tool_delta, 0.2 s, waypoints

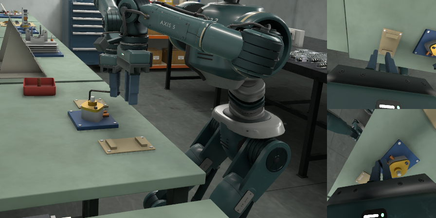R -125 330 1240, 3 100 3, -26 4 -96, 8. L -60 277 994, 0 100 -1, -37 1 93, 22. Base. Camera 417, 2 29 96, 100 -7 0

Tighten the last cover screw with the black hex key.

R501515499495500501492 L502498502500500500500 B500500500
